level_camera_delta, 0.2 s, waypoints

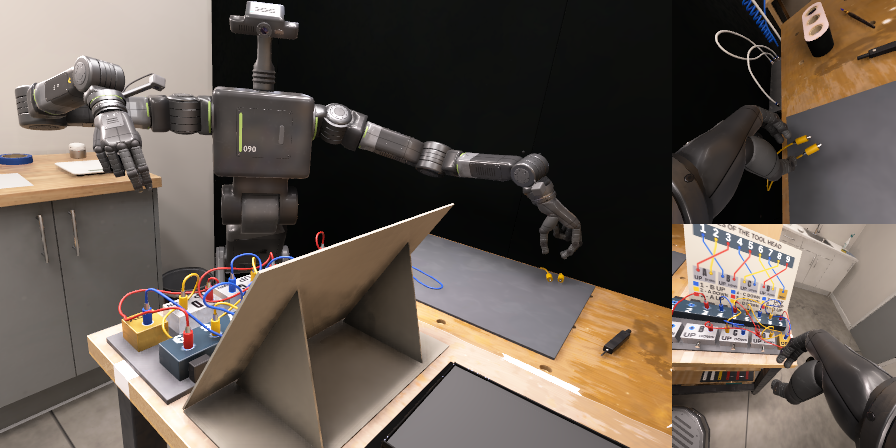R -362 203 776, 23 97 11, 42 0 -91, 26, tips 15 26 124, 24 67 125, 6 67 125, -10 41 66, -21 39 60. L 603 351 978, 0 100 0, -94 0 35, 28, tips 15 -25 124, 24 -68 125, 6 -68 125, -10 -40 66, -21 -39 60. Base. Camera 1292, 3 32 95, 100 -8 0

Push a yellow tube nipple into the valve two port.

R500500500499499500499t500499500i500500500m500501500r500500499l499500500 L494516491500500500497t500498500m500501500r500500500l500500500 B500500499
